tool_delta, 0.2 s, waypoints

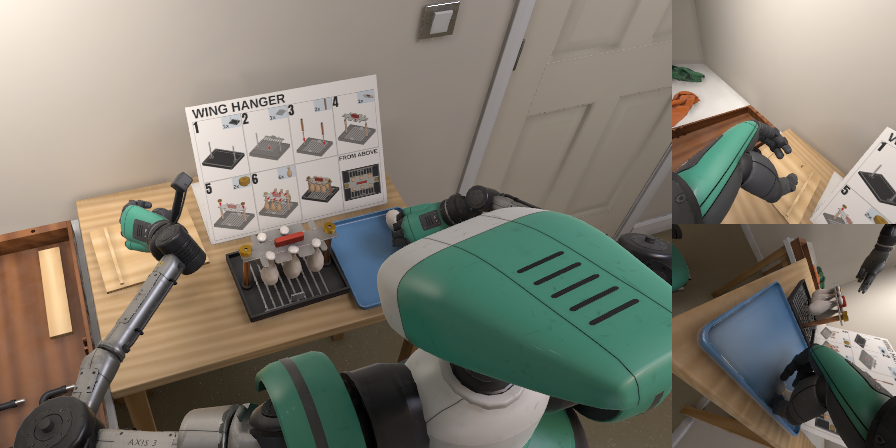R 247 1147 947, -18 88 43, -92 0 -38, 15, tips 15 25 124, 15 68 125, 7 43 74, -10 40 66, -22 40 59. L -252 952 823, 12 64 76, 99 -1 -15, 29, tips 15 -24 124, 24 -69 125, 6 -69 125, -10 -40 66, -22 -40 60. Base. Camera 1166, 6 76 65, 100 -8 0

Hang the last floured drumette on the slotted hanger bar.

R500500500500500500495t500504500i500496500m500500500r500500500l500500500 L500500500500500500501t500500500i500500500m500500500r500500499l500500500 B500500500
